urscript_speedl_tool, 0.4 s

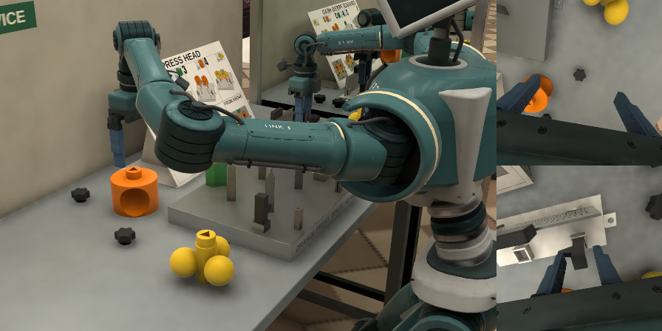R 164 573 1669, 1 100 0, 52 0 85, 41. L -196 435 1062, 0 100 1, -52 0 -86, 110. Base. Camera 644, 0 40 92, 100 -1 0

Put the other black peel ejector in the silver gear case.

speedl(in_tool([0.000, 0.000, -0.001, 0.00, 0.00, 0.00]), a=5) # right
rq_move(252) # right
speedl(in_tool([0.000, 0.000, 0.000, 0.00, 0.00, 0.00]), a=5) # left
rq_move(0) # left
set_base([0.000, 0.000, 0.000])
